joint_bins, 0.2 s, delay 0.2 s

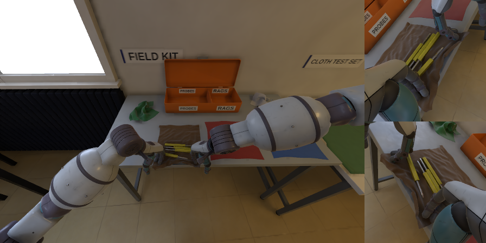R joints 120 44 -127 130 49 -53 71, 495 -92 850, -24 -13 -96, 83 49 -27, 55, tips 21 20 153, 30 96 155, 6 96 154. L joints 39 39 -32 132 39 -96 21, 492 138 850, -24 13 -96, -83 49 27, 56, tips 21 -20 153, 30 -96 154, 6 -96 154. Torso joints 480. Base. Head 0 45. Camera 196 0 1446, 71 0 -71, 0 -100 0

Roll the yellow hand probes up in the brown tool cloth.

128 128 128 128 128 128 128 119 128 128 128 128 128 128 128 128 128 128 128 128 128 128 128 128 120 128 128 128 128 128 128 128 128 128 128 128 128 128 128 128
